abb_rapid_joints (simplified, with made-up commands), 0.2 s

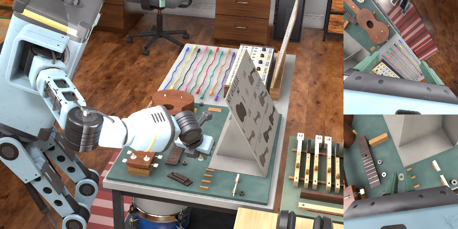R joints 93 63 -84 94 -75 52 -46, 544 -296 885, 24 52 -82, 92 -40 1, 16. L joints 151 58 -90 114 123 -110 87, 366 282 1210, 0 0 -100, -42 91 0, 110. Torso joints 438. Base. Camera 494 -1782 1878, -3 87 -49, 100 4 1
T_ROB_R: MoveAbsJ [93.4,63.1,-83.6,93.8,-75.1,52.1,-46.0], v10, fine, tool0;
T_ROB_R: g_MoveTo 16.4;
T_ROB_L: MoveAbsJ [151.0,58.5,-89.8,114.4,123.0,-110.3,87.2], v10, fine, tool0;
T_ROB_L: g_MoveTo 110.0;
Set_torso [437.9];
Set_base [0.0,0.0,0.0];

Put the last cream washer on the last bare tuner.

T_ROB_R: MoveAbsJ [92.1,68.8,-83.0,105.1,-73.8,54.5,-50.3], v400, fine, tool0;
T_ROB_R: g_MoveTo 0.0;
T_ROB_L: MoveAbsJ [151.0,58.5,-89.8,114.5,123.0,-110.2,87.1], v10, fine, tool0;
Set_base [-0.1,0.2,0.0];
